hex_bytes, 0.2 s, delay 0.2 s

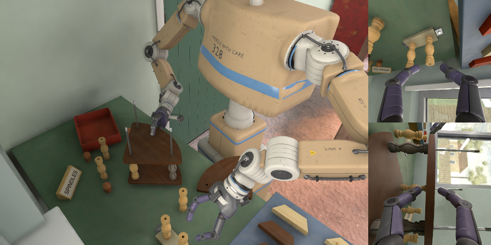R -110 665 682, -19 0 -98, 0 -100 0, 34, tips 0 -25 146, 0 25 147. L 30 659 340, -60 77 -24, 37 0 -93, 42, tips 0 30 146, 0 -29 147. Base. Camera 802, 0 66 75, 100 0 0

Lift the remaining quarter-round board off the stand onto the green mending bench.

800800800800800800CBE8008367FF8007BC7FF800800800800800800AA0800800800800800800800800800
